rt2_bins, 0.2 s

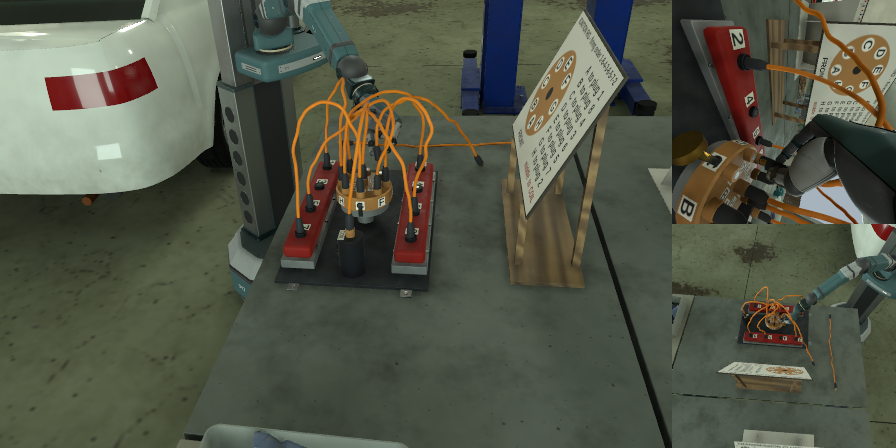R 857 -290 1017, 39 -71 -58, 87 49 -2, 3, tips 19 33 123, 16 57 125, 7 45 63. Base. Camera 1786 -1186 1660, -65 52 -55, 66 75 -7

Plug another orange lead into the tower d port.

0 133 124 122 128 128 128 255 127 128 128 128 128 128 128 128 128 128 128 128
